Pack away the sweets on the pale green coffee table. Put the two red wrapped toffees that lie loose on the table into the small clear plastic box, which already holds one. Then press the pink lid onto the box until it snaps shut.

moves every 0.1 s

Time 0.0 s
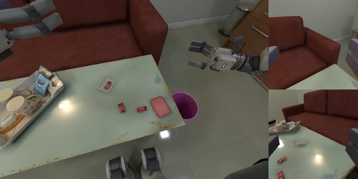C560 R558573336407507536536516592120e598505296 L444525319531507595595498469120e377522219

hold
R499501500
R494505502500500498500
R486511504500500496500e497502503
R476519506500499493500e495504505
R466526506501498491500e494506506
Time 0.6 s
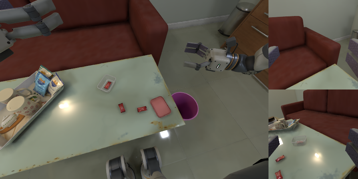C560 R553576338407511535537514592120e597506297 L444525319531507595595498469120e377522219

R456533506501497487500e490507509
R448537503501496485500e488508510
R441539498500495482500e487507510
R435540491500493480500e487510510
R432538484501490479500e484510511
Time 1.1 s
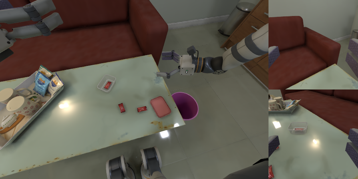C560 R528593338410531529532505595120e591511302 L444525319531507595595498469120e377522219

R431535476501487478500e484513511
R435529468502485478500e485513510
R438521461502483478500e485512510
R446513456502481480500e484513508
R453506454503479481500e485514507 Le500500500
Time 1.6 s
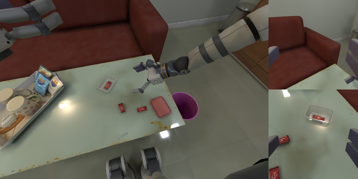C560 R498606324420560509508495600120e584518307 L444525319531507595595498469120e377522219

R462500455504479483500e487514506 Le500498500
R470495458504480485500e488514505
R477492462504481487500e487510505
R484491467504483490500e488509504
R490491474504486492500e492508503
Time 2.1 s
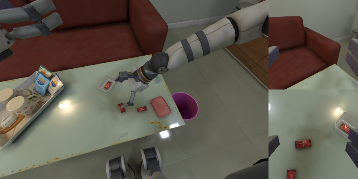C560 R484604305437577491475490596120e578524310 L444526319531507595595498469120e377522219

R494491482503489494500e497509501
R496494488501492496500e496506501
R498497494e500504500
hold
R500499500500500500500
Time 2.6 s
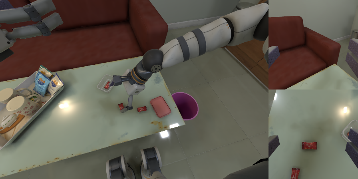C560 R482602300443581486463490592120e577527310 L444525319531507595595498469120e377522219

hold
hold
R500508500500500500460
R500517500500500500460
R501532500500500500460
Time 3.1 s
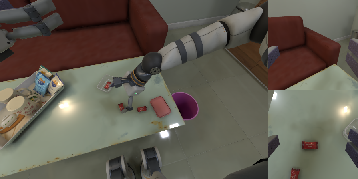C560 R482606300443581486463490592120e576528310 L444526320531507595595498469120e377522219

R501541500
R501548500
R501547500501500500466
R501537500
R501525500
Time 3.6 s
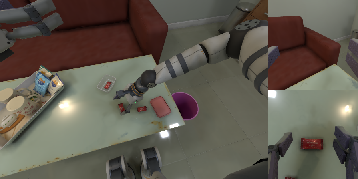C560 R483625300443581486463490592074e571540310 L444525319531507595595498469120e377522219

R500512501
hold
hold
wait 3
R501501500
R501503501
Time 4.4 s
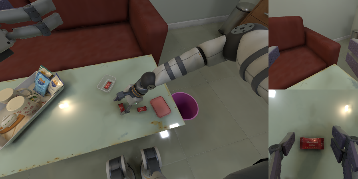C560 R483627300443581486463489592071e571542310 L444525319531507595595498469120e377522219

R502505501
R502506501500499500500
R502506501
R502506502500499501500
R502506502
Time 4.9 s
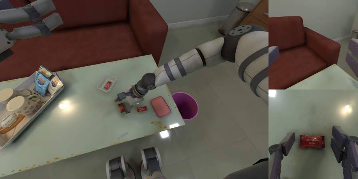C560 R484630300443581486462489592071e570543310 L444526319531507595595498469120e377522219

R502506501
R501506500
R500506500
R500507500
R500507500
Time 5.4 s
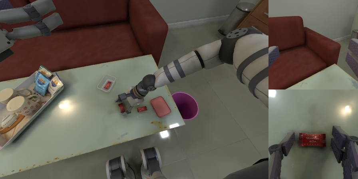C560 R484633301443581486462489592071e570544309 L444525319531507595595498469120e377522219

R500507500
R500506500
R500500500
hold
hold
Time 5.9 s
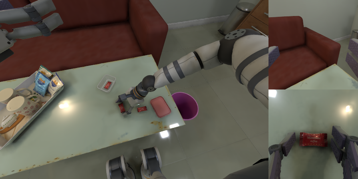C560 R484634301443581485462490592071e570545309 L444526320531507595595498469120e377522219

hold
hold
hold
hold
R500501500500500500475
hold
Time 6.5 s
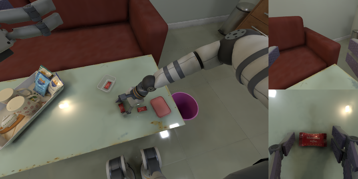C560 R484634301443581486462489592071e570545309 L444525319531507595595498469120e377522219

hold
hold
hold
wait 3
R500496499
R499487499
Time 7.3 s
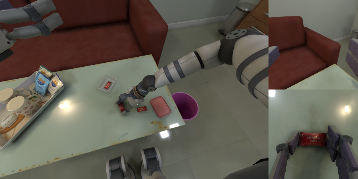C560 R484633301443581486462489592054e570545309 L444526320531507595595498469120e377522219

R497474502500501499500
R494466507500504498500
R486469518499511497500
R477478529498518497500
R468488540498525496500
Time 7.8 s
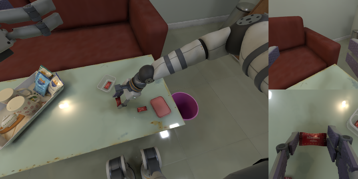C560 R480621307444583492473491596054e569537311 L444525320531507595595498469120e377522219

R464493547499529496500
R462495551500531498500
R462496552501532500500
R464498549501531501500
R468499543501527502500
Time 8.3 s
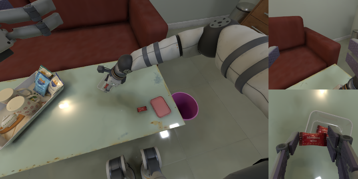C560 R463619329449585515520494598054e552541311 L444525320531507595595498469120e377522219

R477500531501520502500
R486501520502513502500
R494501509
R498501504
hold
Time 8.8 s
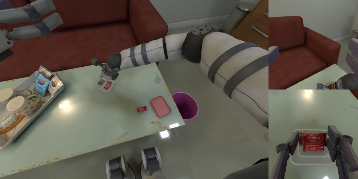C560 R456619338451583526539494592054e544543310 L444525319531507595595498469120e377522219

hold
R500500500
R501502500
R502504500
R504509500
R504513500
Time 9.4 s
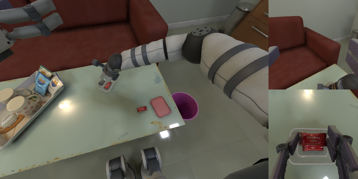C560 R457620338451583527539493592054e545544310 L444525319531507595595498469120e377522219

R504517500
R502518500
R501517500
R500514499
R500509500500500500510
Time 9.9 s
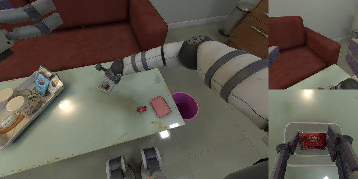C560 R458628338451583526539493592054e544549308 L444525319531507595595498469120e377522219

R500505500500500500508
hold
R500500500
hold
hold
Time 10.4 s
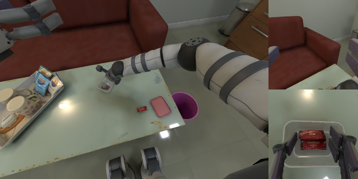C560 R458629338451583526539494592062e543549308 L444525319531507595595498469120e377522219

hold
hold
R500494500
R500488500
R502478499500501500500
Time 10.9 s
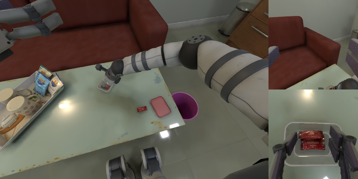C560 R458627338451583527539493592062e544548308 L444525319531507595595498469120e377522219

R505473496499503500509
R515473489498508498500e519487506
R526481480498514497500
R539490471498521496500
R547497465498526496500
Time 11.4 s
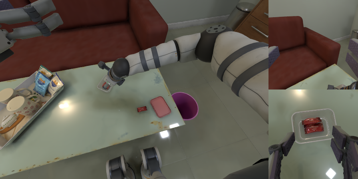C560 R469617330460585534557494582071e553544311 L444526320531507595595498469120e377522219

R551500462499528497500
R552501461500529498500
R552501461501529498500
R551501461502529499500
R550502462504528499500
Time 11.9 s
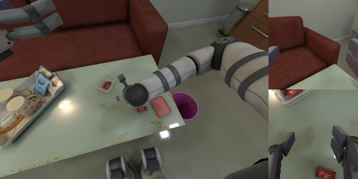C560 R493617311481585549587492548071e564550309 L444526320532507595595498469120e377522219

R548504465505526500500
R540510470504521500500
R531517477503514500500
R522523483
R516524488501503499500
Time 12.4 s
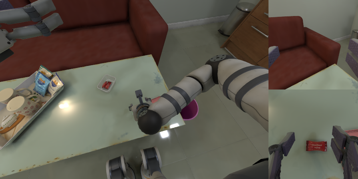C560 R508623300493582556596491525071e567560304 L444526320531507595595498469120e377522219

R510520492
R506514494
R504507497
R502503499
hold
